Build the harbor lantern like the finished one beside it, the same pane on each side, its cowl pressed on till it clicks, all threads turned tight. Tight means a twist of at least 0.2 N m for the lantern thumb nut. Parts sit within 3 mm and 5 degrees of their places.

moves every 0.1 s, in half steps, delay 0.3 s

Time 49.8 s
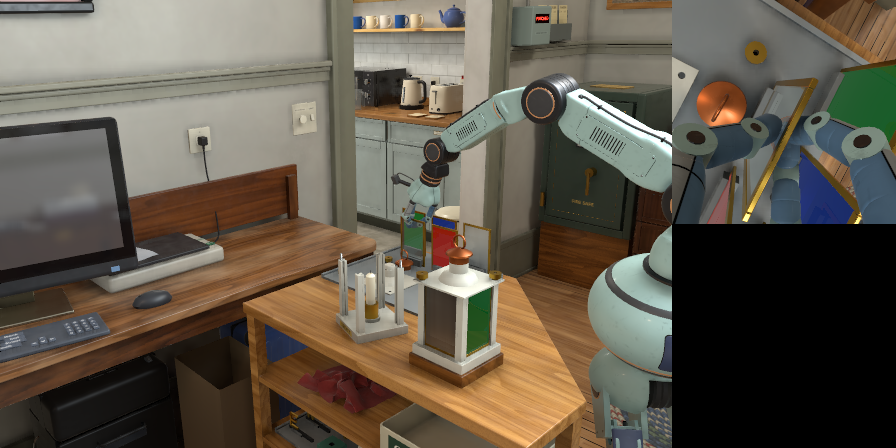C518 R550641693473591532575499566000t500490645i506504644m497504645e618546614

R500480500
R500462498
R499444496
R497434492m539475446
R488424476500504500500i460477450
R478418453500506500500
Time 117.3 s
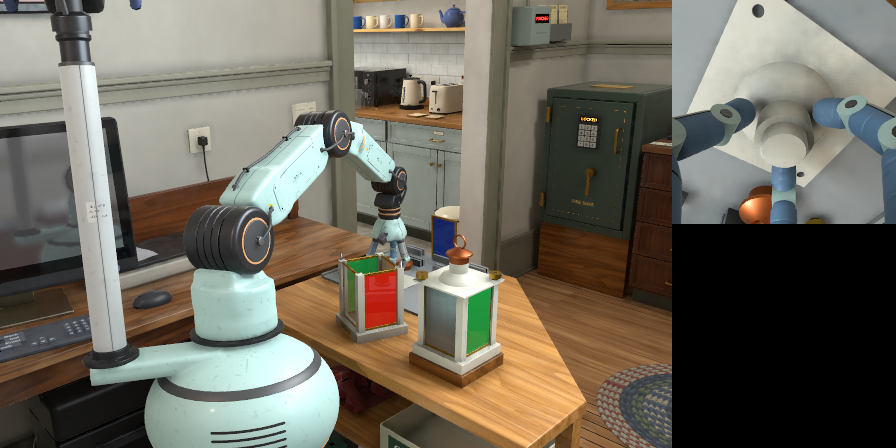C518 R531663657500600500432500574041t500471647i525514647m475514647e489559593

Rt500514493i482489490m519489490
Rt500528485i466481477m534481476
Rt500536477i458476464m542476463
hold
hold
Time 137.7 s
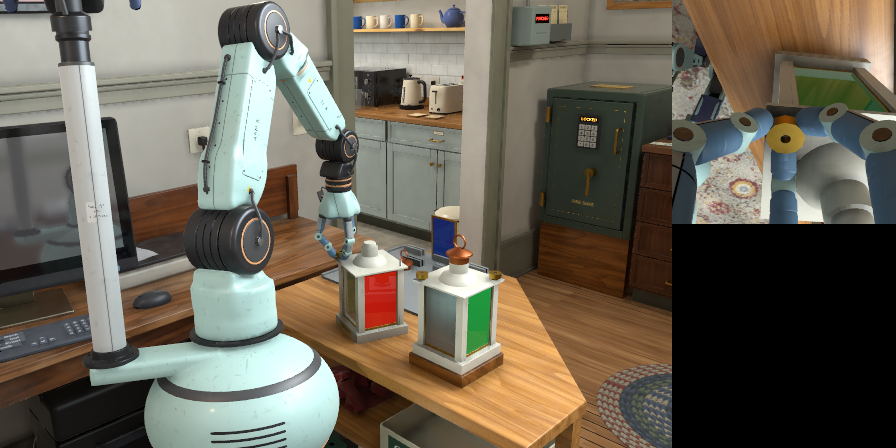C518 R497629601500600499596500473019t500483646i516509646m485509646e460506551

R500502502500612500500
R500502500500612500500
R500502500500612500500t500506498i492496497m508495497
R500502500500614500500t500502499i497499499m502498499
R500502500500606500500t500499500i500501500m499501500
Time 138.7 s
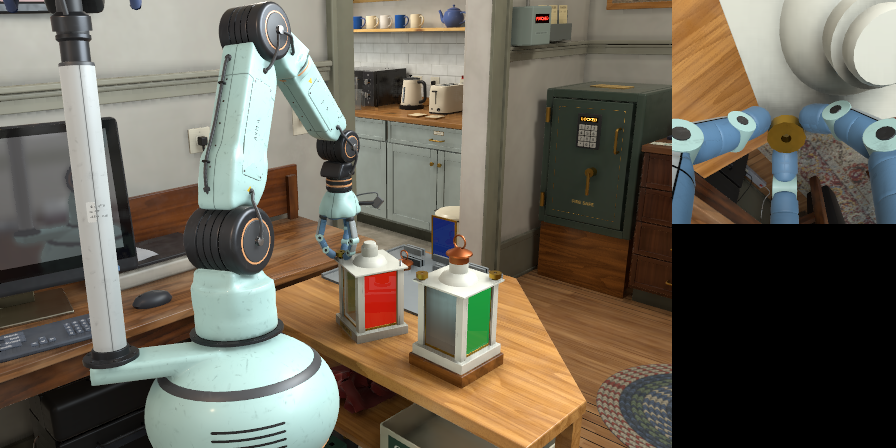C518 R497629601500600500459500409024t500481646i518510646m484510646e461506552

R500500500500398500500
R500500500500396500500
R500498500500396500500
R500498500500396500500
R500500500498396500500
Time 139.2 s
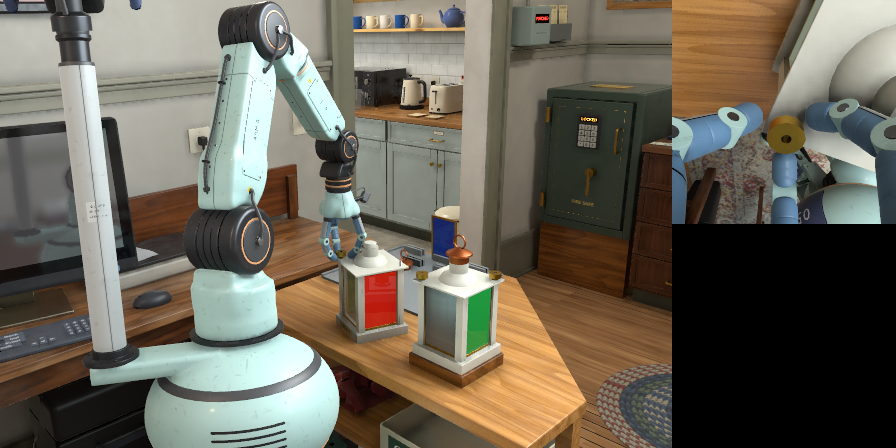C518 R497629601500600500535500406033t500475646i521512646m479513646e460506551

R500500500498396500500
R500500500500398500500
R500500500500396502500
R500500500500394500500
R500500500500396500500
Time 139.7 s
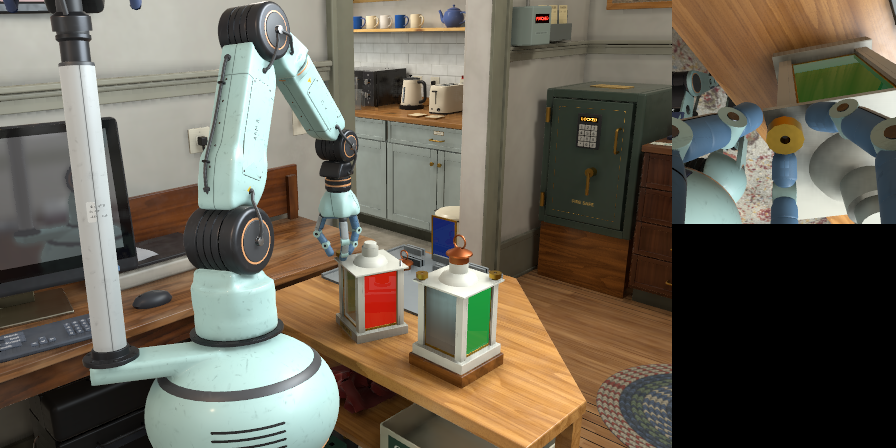C518 R497629601500600500599500485033t500475646i521512646m479513646e460505551

R500498500498396500500
R500498500498398500500
R500500500500396500500
R500500498500396500500
R500500498500396500500
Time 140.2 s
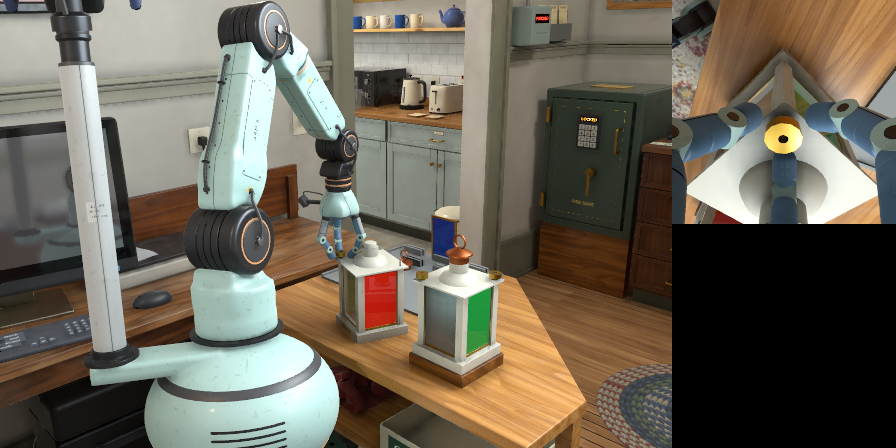C518 R497629601500600500574500567033t500475646i521512646m479513646e460505551

R500500500500396500500
R500500500500396500500
R500500500498396500500
R500498500498398500500
R500498500500396500500
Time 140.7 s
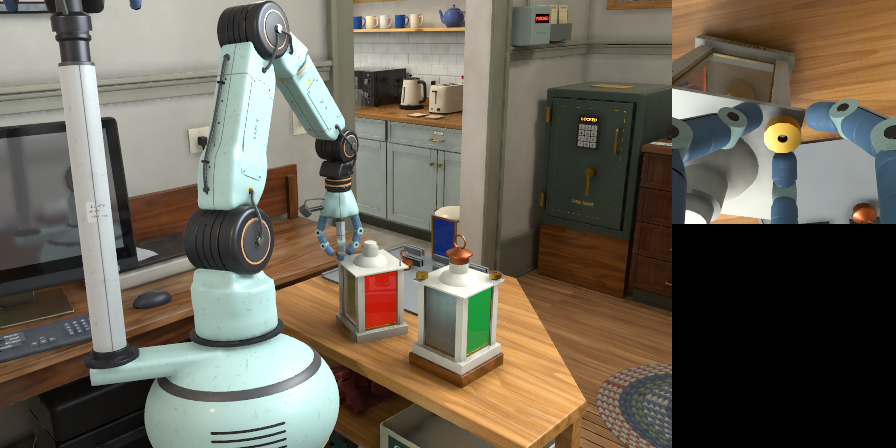C518 R497629601500600500476500597033t500475646i521512646m479513646e460505551

R500500500500396500500
R500500500500396500500
R500500500500396500500
R500500500500394500500
R500500500500394500500t500504500i497498500m504497500
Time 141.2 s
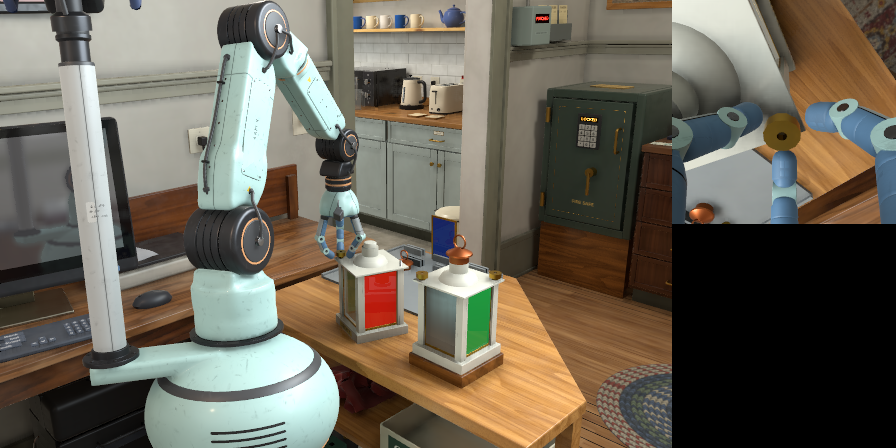C518 R497628601500600500407500536033t500475646i521512646m479513646e460505551

R500500500500396500500
R500498500500404500500t500504500i496498500
R500498500500438500500t500504500i496498500m504498500
R500500500500478500500t500504500i496498500
Rt500502500i497498499m504498499
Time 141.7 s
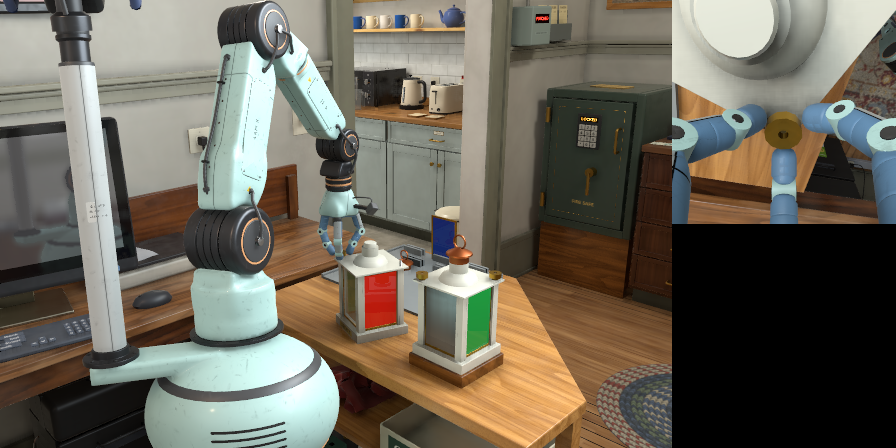C518 R497628601500600500413500452027t500479646i519511646m482510647e460505551

R500500500500500500500t500505498i494496497m507496497
Rt500507496i490494494m510494494
Ri491494495
R500500500500508500500m509495495
R500500500500544500500
R500500500500582500500
R500500498500600500500i491496496
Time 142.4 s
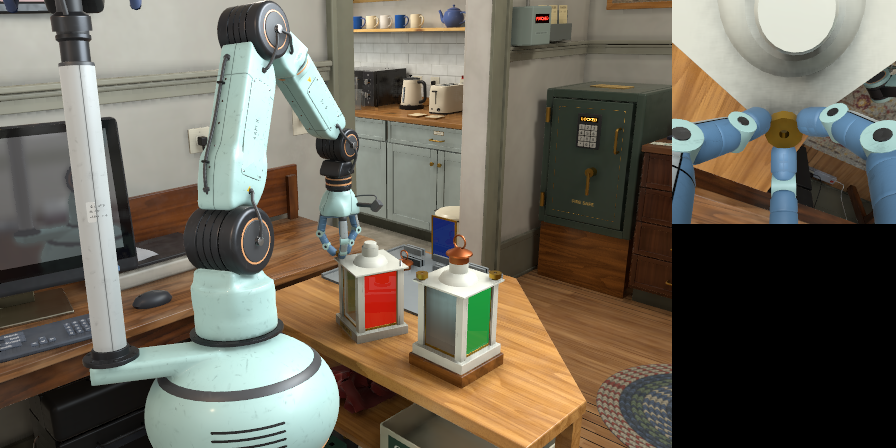C518 R497628601500600500422500437019t500482646i516509646m485508646e460505551

R500498498500604500500
R500500498500604500500
R500500498500606500500
R500498498500604500500
R500500498500604500500
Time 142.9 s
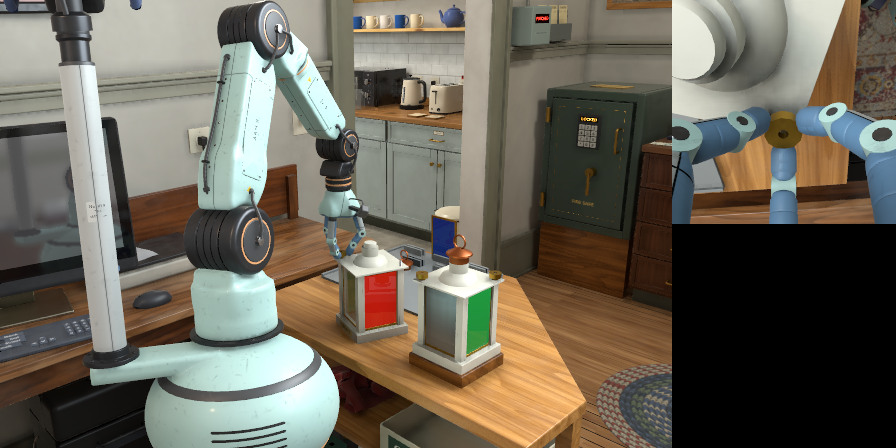C518 R497628601500600500400500500019t500481646i516508646m486508646e460505551

R498500498500604500500
R498498498500604500500
R498500498500604500500
R498500498500606500500
R498498498500604500500
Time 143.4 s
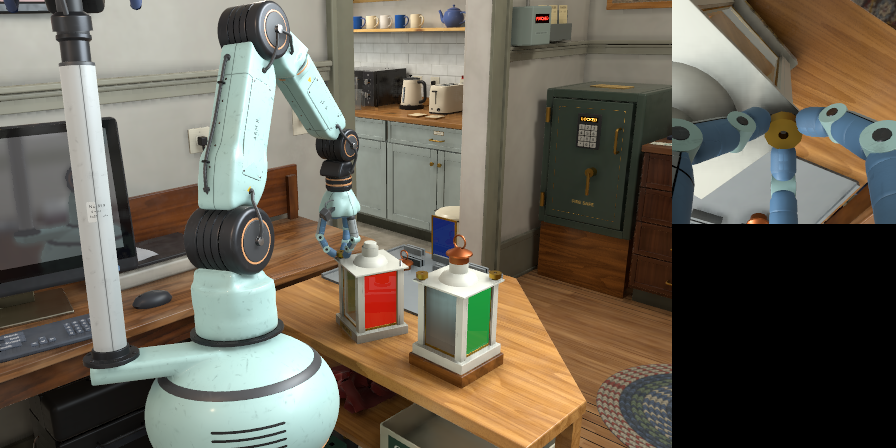C518 R497628601500600500453500588019t500482646i515509645m485508646e460505551

R498500498500604500500
R498500498500604500500
R498498500500604500500i493494496
R498500500502604500500
R496500501502604500500
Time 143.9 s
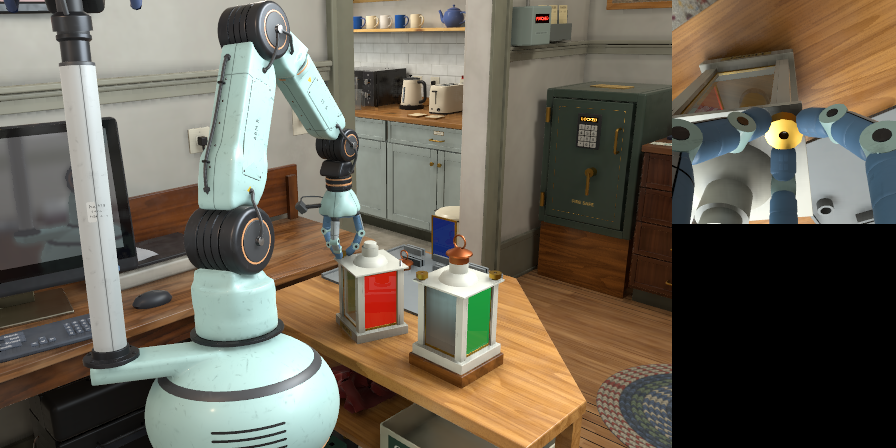C518 R497629601500600500547500589019t500482645i515509646m485508646e460505551

R496498501500604500500
R498500502500604500500
R498500502502604500500
R498498502502606500500
R498498502500604500500
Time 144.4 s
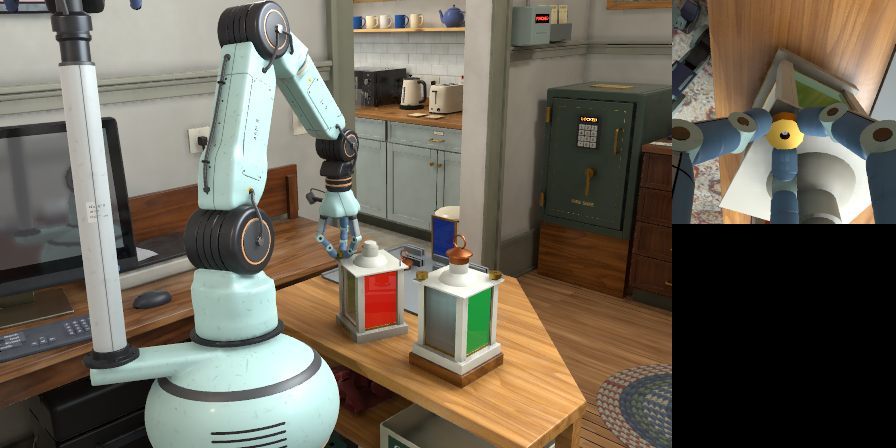C518 R497629601500600499599500511019t500482645i516509646m485509646e460505551

R498500502500604500500
R498500502502604500500
R500498502502604500500
R500498502500606500500i490495495m508494496
R500500502500604500500t500504498i493496496m506495497
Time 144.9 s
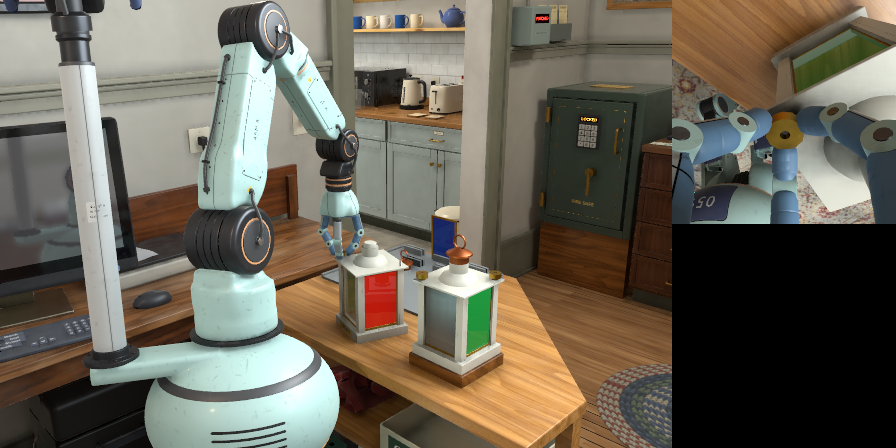C518 R497629601500600500565500424019t500482645i516509646m486509646e460505551

R500500500500602500500t500501499i498499499m502498499
R500498500500596500500t500499500i501500500m499501500
R500498500500562500500t500497500i503502500m497502500
R500500500500516500500t500497500i503502500m497502500
R500500500500460500500
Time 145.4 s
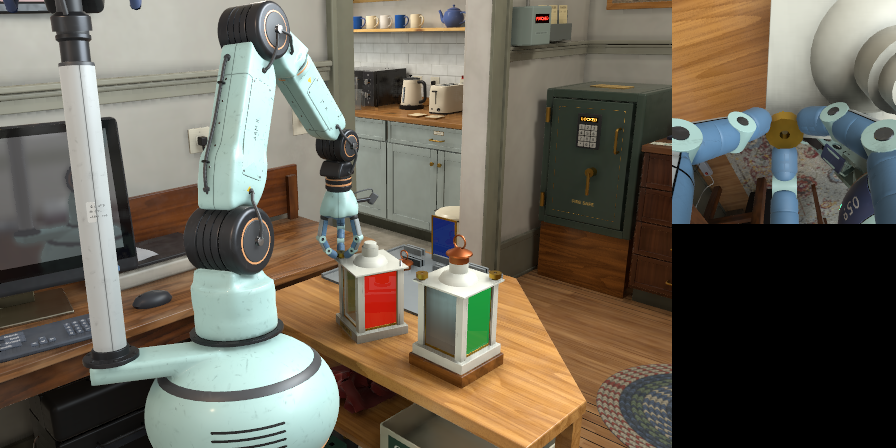C518 R497629601500600500475500403021t500481645i517509646m485509646e460505551

R500500500500418500500m497502500
R500500500500398500500t500498501i501501501m497501501
R500500500500396500500i501501501m497501501
R500500500500394500500t500498501
R500500500500396500500i501501500
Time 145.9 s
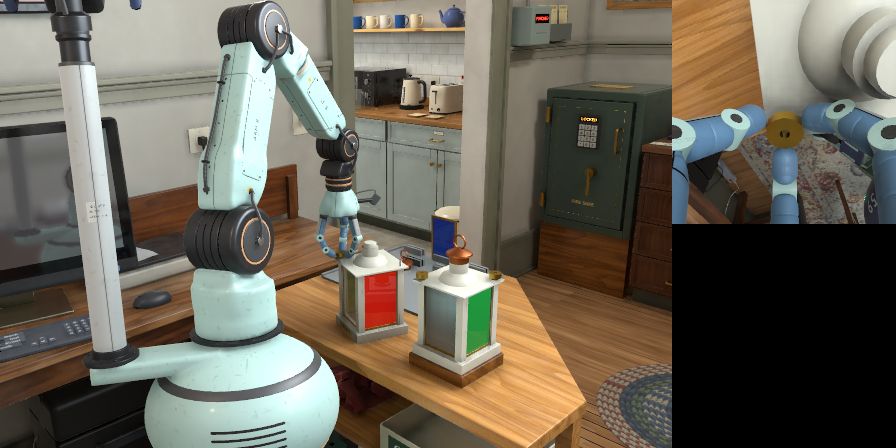C518 R497628601500600500487500401028t500478645i520511646m482511646e460505551

R500500500500396500500
R500500500500396500500
R500500500500396500500
R500500500500396500500
R500500500500396500500m499500500
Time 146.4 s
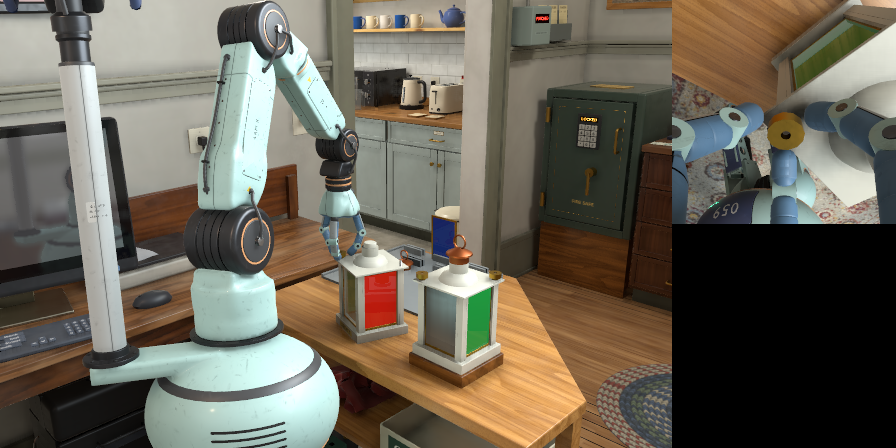C518 R497628601500600500581500441032t500476647i521512646m480512647e460505551

R500500500500396500500
R500500500498396500500
R500500500498394500500
R500500500500396500500
R500500500500396500500
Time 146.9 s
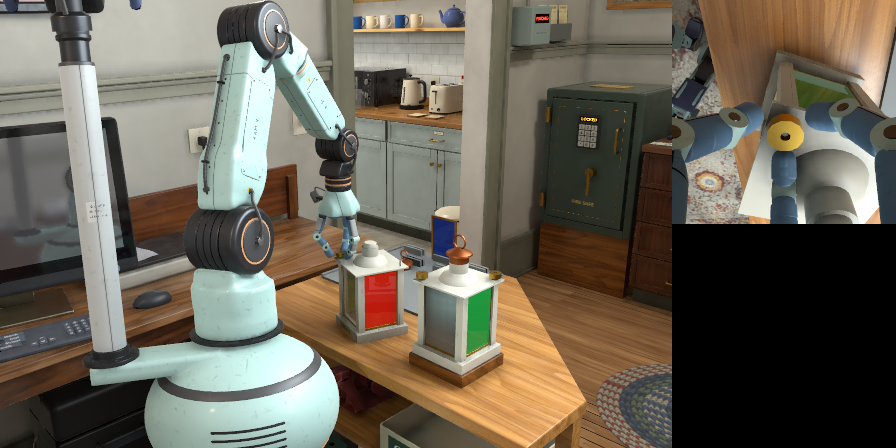C518 R497628601500600500594500534033t500476647i522512646m479512647e460505551

R500500500500396500500
R500500500500396500500
R500500500500394500500
R500500500498398500500
R500500500498398500500
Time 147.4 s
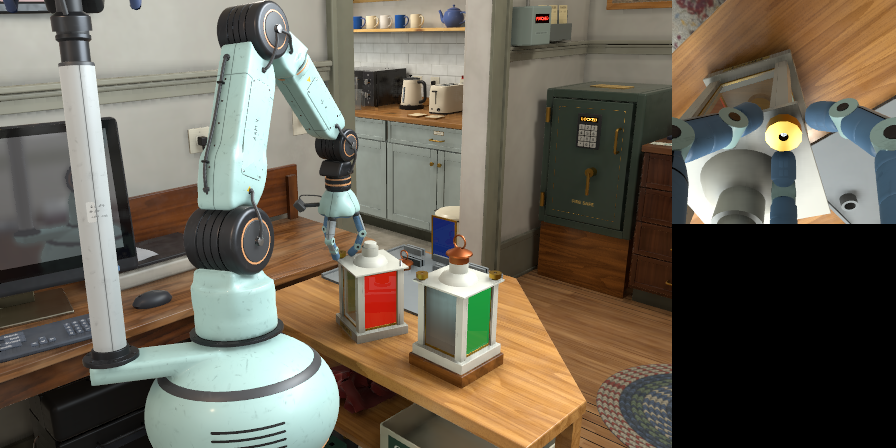C518 R497628601500600500535500594033t500476647i522512646m479512647e460505551

R500500500500396500500
R500500500500396500500
R500500500500396500500
R500500500500396500500
R500500500500396500500
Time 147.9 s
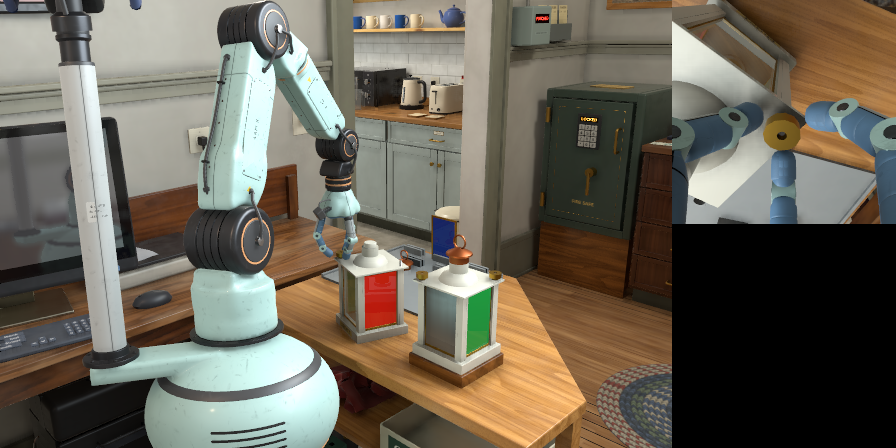C518 R497628601500600500441500581033t500476647i522512646m479512647e460505551

R500500500500398500500
R500500500500396500500t500505500i496498500m505498500
R500500500500396500500
R500500500500404500500t500505500i496498500m505497500
R500500500500440500500t500501500i496498500m504498500
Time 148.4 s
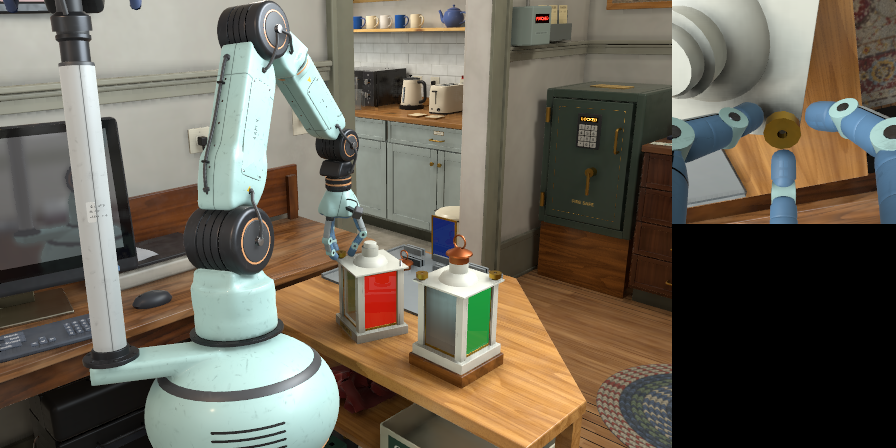C518 R497628601500600500401500488033t500476647i521512646m479512647e460505551

R500500500500476500500t500503499i497498499m503498499
Rt500506497i494496496m507496496
Rt500507497i492495496m508495495
Rt500508497i491495496m509495495
hold
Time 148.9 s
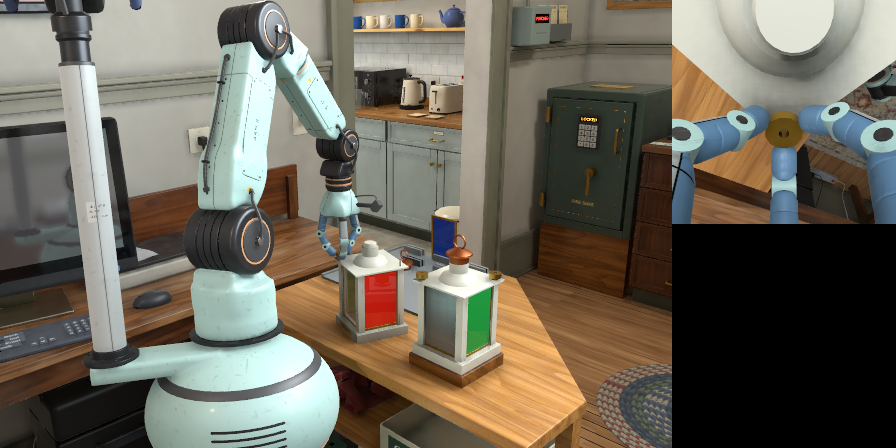C518 R497628601500600500423500436022t500481647i517510646m484509647e460505551

R500500500500508500500t500508497
R500500500500544500500
R500500498500582500500i491494496m509494496
R500500498500600500500
R500500498500606500500
R500500498500606500500
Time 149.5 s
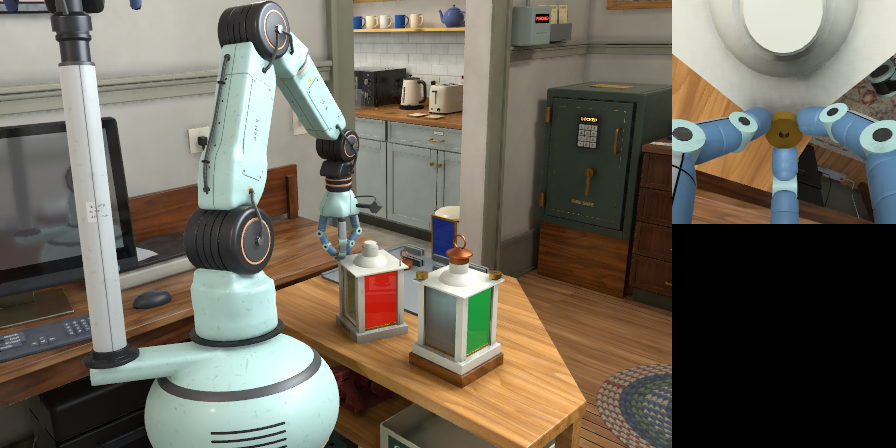C518 R497629601500600500411500454019t500482646i516509646m486509646e460505551

R500500498500604500500
R500500498500604500500
R500500498500606500500
R500500498500606500500
R498500498500604500500
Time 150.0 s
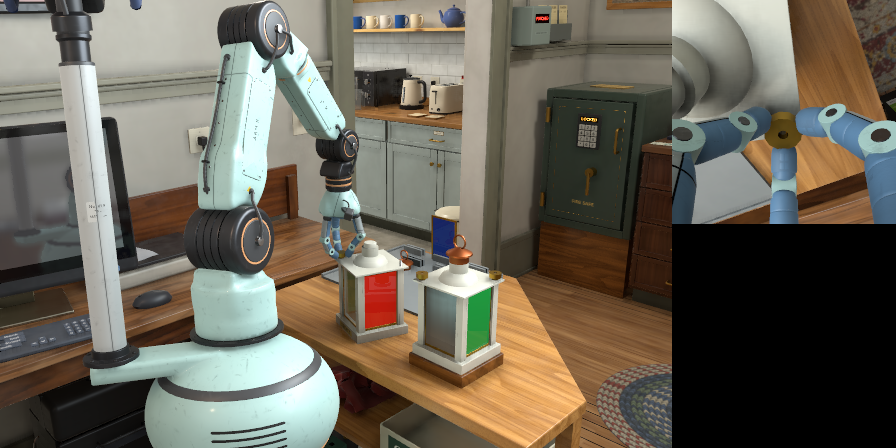C518 R497629601500600500412500548019t500482646i515509646m485509646e460505551

R498500498500604500500
R498500498500602500500
R498500498500604500500
R498500498500604502500
R498500498500606502500m510493494
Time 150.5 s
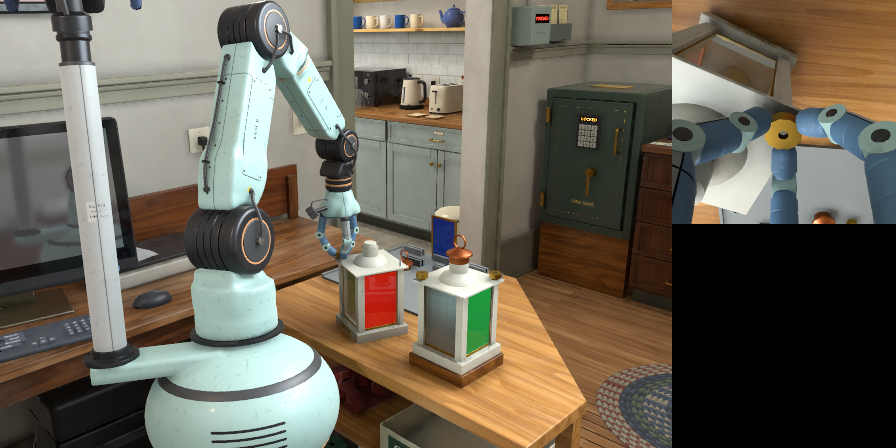C518 R497629601501600500491500600019t500482646i515509646m485509646e460505551

R498500500500604500500
R498500500500602500500
R498500500500604500500
R498500500500606500500
R498500500500604500500
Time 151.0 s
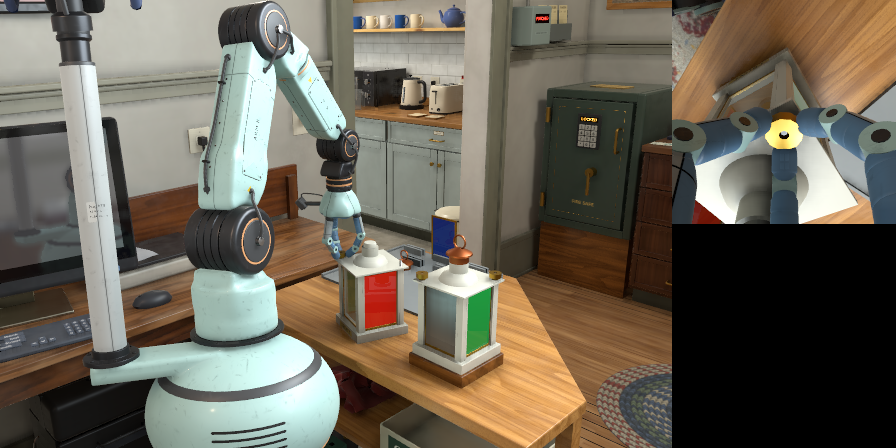C518 R497629601500600500577500564019t500483646i515509646m485509646e460505551

R498500500502604500500
R498500500502606500500
R498500500500604500500
R498500502500604500500
R498500502500604500500
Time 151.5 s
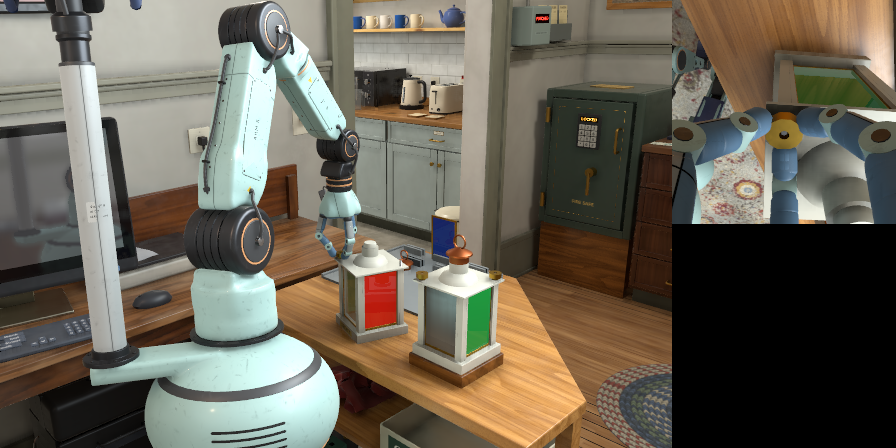C518 R497629601500600500596500472019t500483646i515509646m485509646e460505551

R498500502500606500500
R500500502500604500500
R500500500500602500500t500506497i493496496m507495496
R500500500500604500500t500502499i498499499m502498499
R500500500500598500500t500499500i501501500m499501500
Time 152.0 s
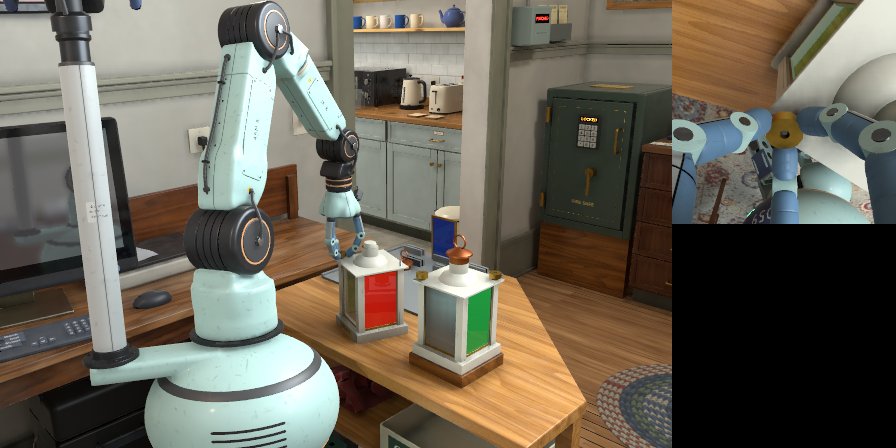C518 R497629601500600500531500405019t500483646i516509646m486509646e460505551

R500500500500562500500t500497500i503502500m497502500
R500500500500514500500t500495500i504503500m496502500
R500500500500460500500t500495500i504503500m495502500
R500500500500418500500i503502500
R500500500500400500500
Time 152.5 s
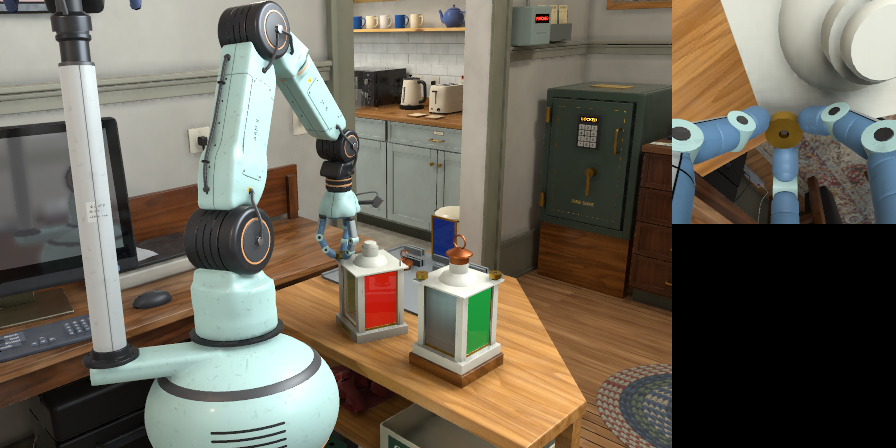C518 R497629601500600500458500409024t500480646i518510646m484511646e460505551

R500500500500394500500
R500500500500396500500
R500500500500396500500
R500500500500396500500
R500500500500396500500
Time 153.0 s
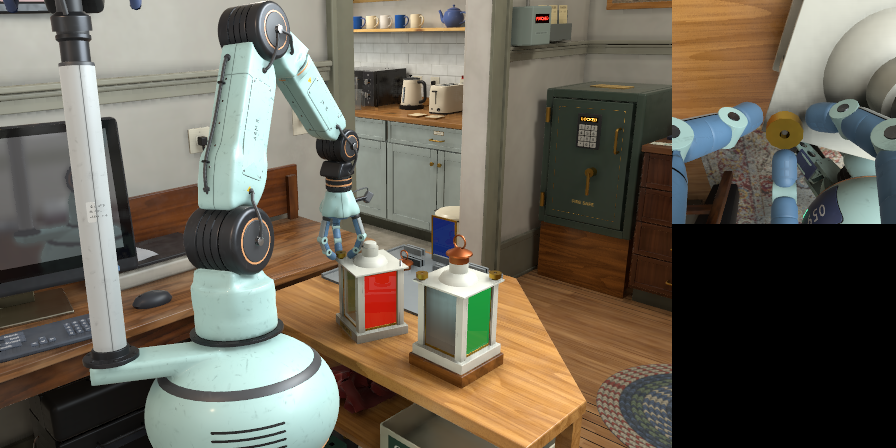C518 R497629601500600500525500403033t500476646i521513646m479512646e460505551

R500500500500396500500
R500500500500396500500
R500500500500396500500
R500500500500396500500
R500500500500396500500
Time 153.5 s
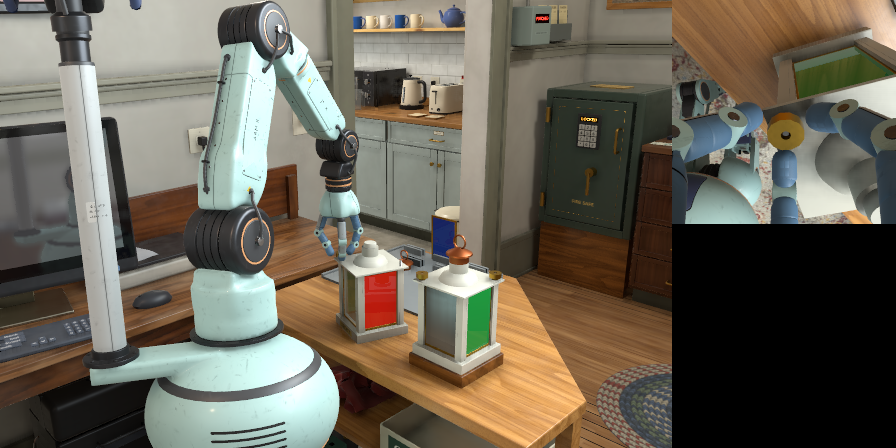C518 R497629601500600500597500476033t500475646i521513646m479512646e460505551

R500500500500396500500
R500500500500394500500
R500500500498396500500
R500500500498396500500
R500500502500396500500
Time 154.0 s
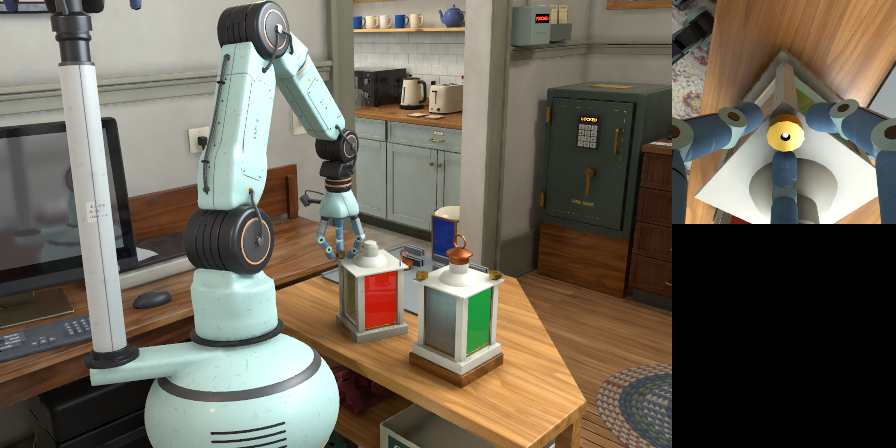C518 R497629601500600500575500566033t500475646i521513646m479512646e460505551

R502500500500394500500
R500500500500396500500
R500500500500396500500
R500500500500394500500
R500500500500396500500
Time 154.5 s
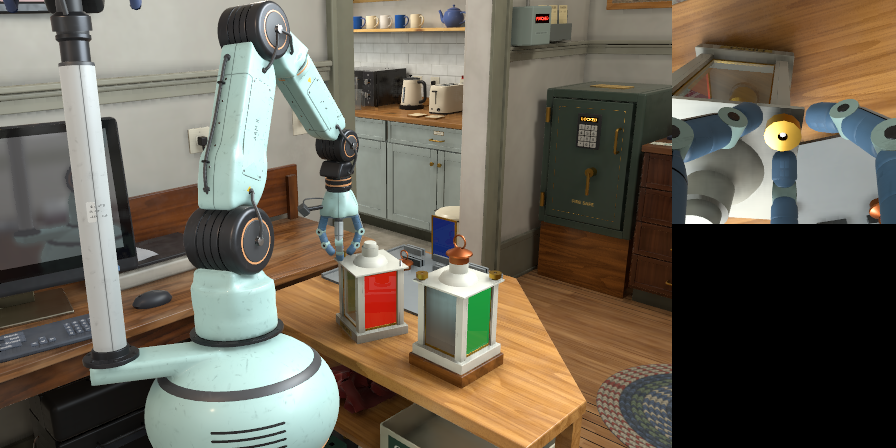C518 R497629601500600500487500599033t500475646i521513646m479512646e460505551

R500500500500396500500
R500500500500396500500
R500500500500396500500
R500500500500394500500
R500500500500396498500t500505500i497498500m503498500
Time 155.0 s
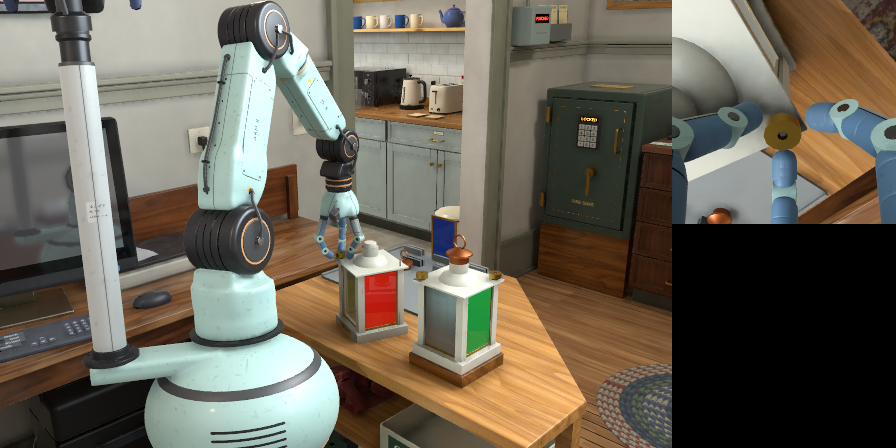C518 R497629601500600500411500545033t500475646i521513646m479512646e460505551

R500500500500396498500
R500500500500402500500t500505500i497498500
R500500500500438500500t500504500i497498500m503498500
R500500500500478500500i497498500m503498500
Rt500501500i500499500m500499500
